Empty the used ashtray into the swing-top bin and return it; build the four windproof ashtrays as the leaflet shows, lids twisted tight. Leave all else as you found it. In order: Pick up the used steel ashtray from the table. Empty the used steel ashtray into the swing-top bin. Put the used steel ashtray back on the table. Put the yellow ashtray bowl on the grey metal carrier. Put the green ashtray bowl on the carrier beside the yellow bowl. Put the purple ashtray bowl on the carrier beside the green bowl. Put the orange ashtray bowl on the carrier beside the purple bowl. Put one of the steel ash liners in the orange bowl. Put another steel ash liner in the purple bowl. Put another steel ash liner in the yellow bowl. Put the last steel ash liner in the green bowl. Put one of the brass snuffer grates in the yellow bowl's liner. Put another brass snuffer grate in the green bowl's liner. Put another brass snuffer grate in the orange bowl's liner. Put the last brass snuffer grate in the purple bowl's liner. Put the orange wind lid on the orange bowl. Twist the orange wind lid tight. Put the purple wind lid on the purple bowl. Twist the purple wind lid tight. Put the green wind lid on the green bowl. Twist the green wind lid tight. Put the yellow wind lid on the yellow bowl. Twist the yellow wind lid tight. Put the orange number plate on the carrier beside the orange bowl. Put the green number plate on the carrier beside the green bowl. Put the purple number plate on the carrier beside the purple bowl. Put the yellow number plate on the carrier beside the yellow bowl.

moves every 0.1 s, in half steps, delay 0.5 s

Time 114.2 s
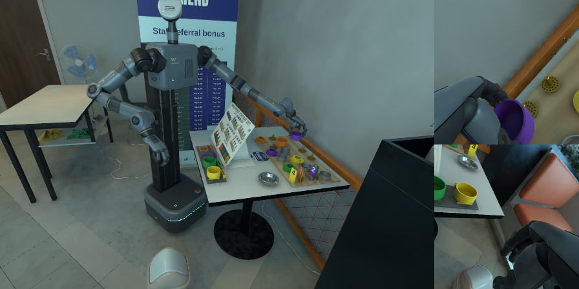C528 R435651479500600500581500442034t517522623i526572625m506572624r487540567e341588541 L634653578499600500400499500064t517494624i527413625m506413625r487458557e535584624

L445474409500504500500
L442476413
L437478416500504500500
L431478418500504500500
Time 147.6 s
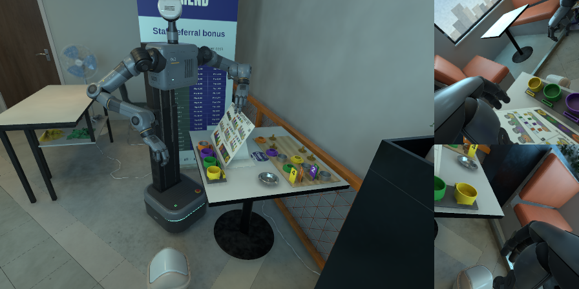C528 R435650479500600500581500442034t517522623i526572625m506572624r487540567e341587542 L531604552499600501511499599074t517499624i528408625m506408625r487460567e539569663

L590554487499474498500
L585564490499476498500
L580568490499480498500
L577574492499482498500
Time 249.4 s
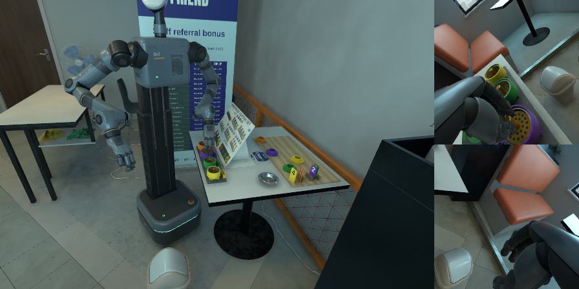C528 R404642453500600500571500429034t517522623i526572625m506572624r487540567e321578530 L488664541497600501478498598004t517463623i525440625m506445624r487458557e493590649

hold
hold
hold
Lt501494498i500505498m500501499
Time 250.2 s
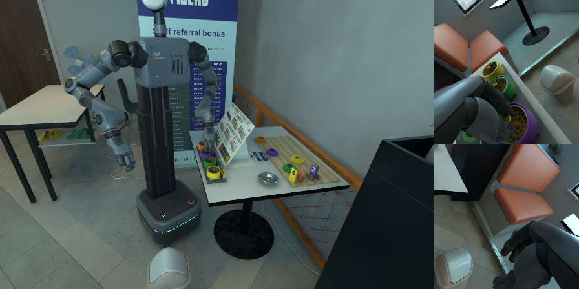C528 R404642453500600500571500429034t517522623i526572625m506572624r487540567e321578530 L487667541497600501478498598004t517463623i525440625m506445624r487458557e492592648

L502464499t500499500i500501500m500499500
L512450496t500505500i500496500m500494500r500500501
L524442490t500511500i501490500m500488501r500501505
L540430482500502500500t500516500i501485500m500483501r500501505
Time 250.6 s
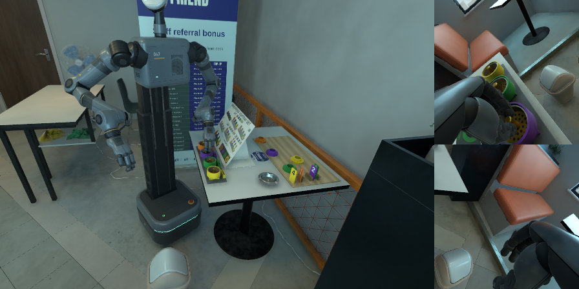C528 R404642453500600500571500429034t517522623i526572625m506572624r487540567e321578530 L487667541497600501478498598007t517465624i525438625m506445624r487458557e492592648

L555418476t500518500i502483500m500481501r500501505e569464485
L564414476500504500500t500517500i501485500m500483500r500501505
L567416477i501492500r500501504
L570416478502502499500r500501503
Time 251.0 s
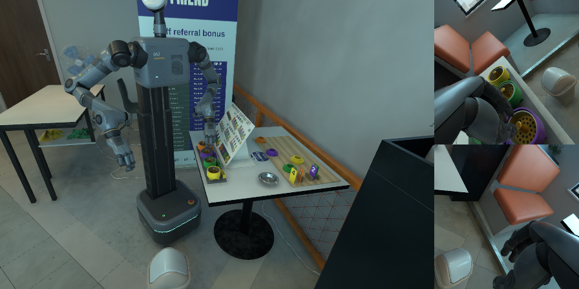C528 R404642454500600500571500429034t517522623i526572625m506572624r487540567e321578530 L489658540497600501478498598012t517467624i525436625m506441624r487458557e495589650

L571416481502502499500
L572416483500502500500r500500501
L572418488
L576420495
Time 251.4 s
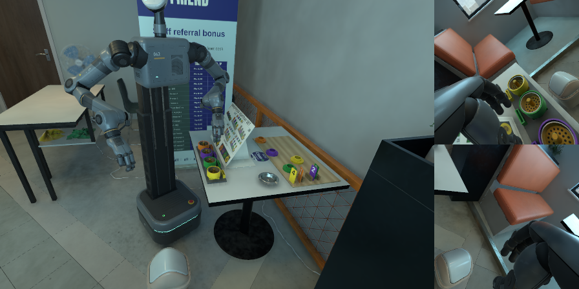C528 R404642453500600500571500429034t517522623i526572625m506572624r487540567e321578530 L500643536497600501480499598049t517485624i527418625m506421625r487459563e508582647

L579422500
L581426508
L581432522
L581444539
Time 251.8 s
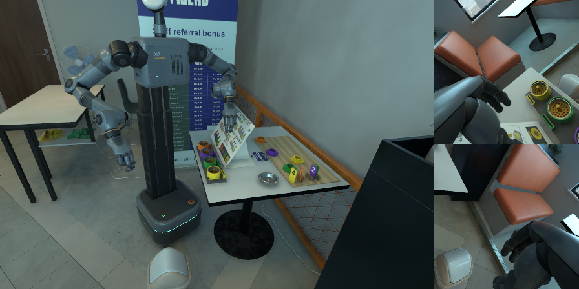C528 R404642453500600500571500429034t517522623i526572625m506572624r487540567e321578530 L517623531498600501482498598059t517491624i527415625m506415625r487460566e520570644

L579458554
L574478570500502500500e475444540
L567500583e465484545
L557522590500504500500
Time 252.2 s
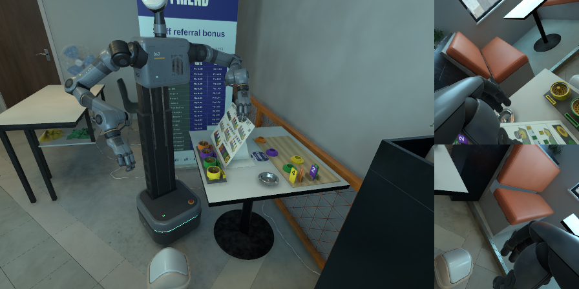C528 R404642453500600500571500429034t517522623i526572625m506572624r487540567e321578530 L534607532498600501482498598059t517491624i527415625m506415625r487460567e527554644

L551536591500506500500
L546548589502506499500
L539558585502508499500
L535566581502510499500
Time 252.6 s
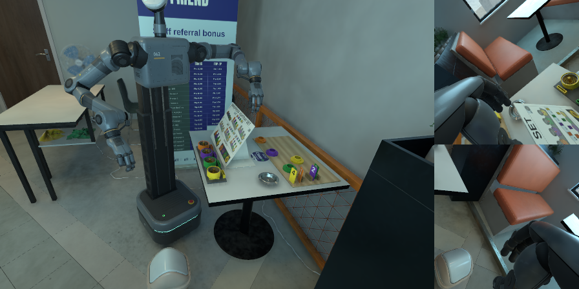C528 R404642453500600500571500429034t517522623i526572625m506572624r487540567e321578530 L551599544498600501483499598059t517491624i527415625m506415625r487460567e524538651

L536568578500510500500
L535574577500510500500e485528506
L533576573502510499500
L533578569502512499500
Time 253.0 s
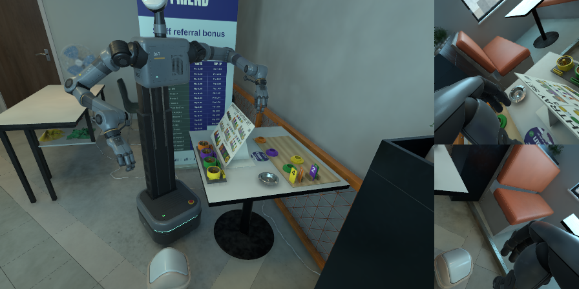C528 R404642454500600500571500429034t517522623i526572625m506572624r487540567e321578529 L562608564498600501487499599059t517491624i527415625m506415625r487460567e515545661

L533582564500514500500
L533586560499514498500
L532588558501512497500
L532590553502512499500
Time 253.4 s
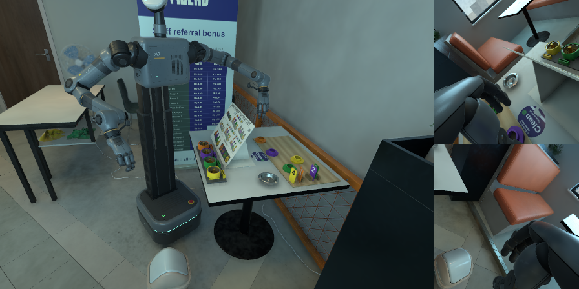C528 R404642454500600500571500429034t517522623i526572625m506572624r487540567e321578529 L569623581498600500494499600059t517491624i527415625m506415625r487460567e510552664

L530592545500512500500
L524584533500510500500
L516570523502506499500
L510556515501504497500
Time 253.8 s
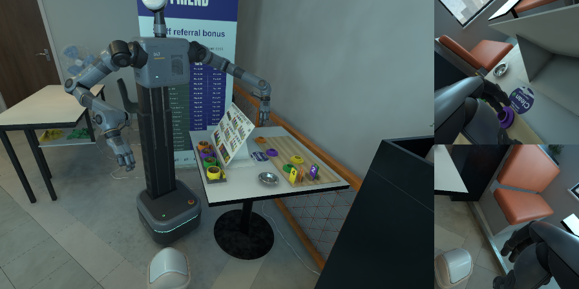C528 R404642453500600500571500429034t517522623i526572625m506572624r487540567e321578530 L576641595498600500504500600059t517491624i527415625m506415625r487460567e510562660

L505546509
L502526504
L503508501502500499500
hold
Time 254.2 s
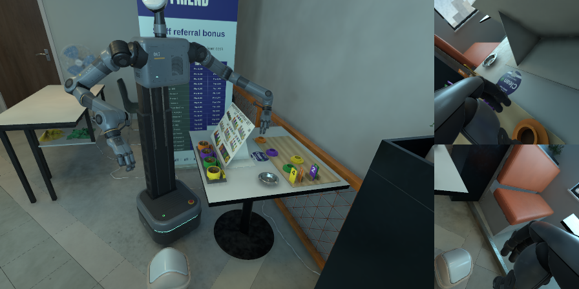C528 R404642454500600500571500429034t517522623i526572625m506572624r487540567e321578530 L582660604497600500512500599059t517491624i527415625m506415625r487460567e513573650

hold
L497512499
L496524497
L498528496500502500500
